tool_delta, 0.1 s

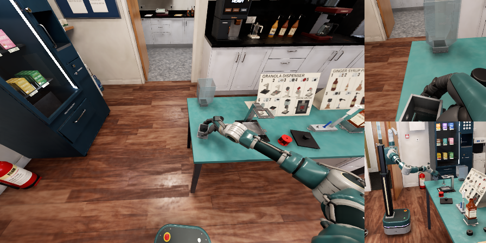R 130 559 466, -62 77 16, 26 0 97, 60, tips 15 8 125, 24 82 125, 7 83 125, -9 41 58, -21 40 53. Base. Camera 643, 0 73 69, 100 0 0

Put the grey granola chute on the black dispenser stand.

R508510453492500510485t504536493i498481497m499483496r499501498l500500500 B500500500
